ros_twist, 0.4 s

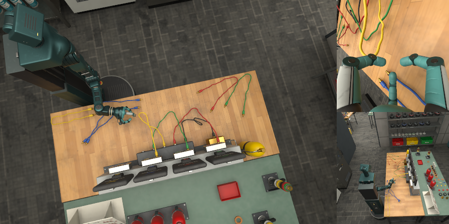R 298 -346 85, 64 -27 -72, -70 17 -69, 36, tips 0 -26 137, 23 13 137, -23 13 137. Base. Camera 520 -568 1482, 3 14 -99, 98 -22 0

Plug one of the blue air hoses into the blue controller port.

twist: {linear: {x: 0.001, y: -0.002, z: 0.000}, angular: {x: 0.00, y: 0.00, z: 0.00}}
gripper: {position: 0.036}
thumb: {thumb_x: 0.000, thumb_y: 0.000, thumb_z: 0.000}
index: {index_x: 0.000, index_y: 0.000, index_z: 0.000}
middle: {middle_x: 0.000, middle_y: 0.000, middle_z: 0.000}
cmd_vel: {linear: {x: 0.005, y: 0.000}, angular: {z: -0.001}}
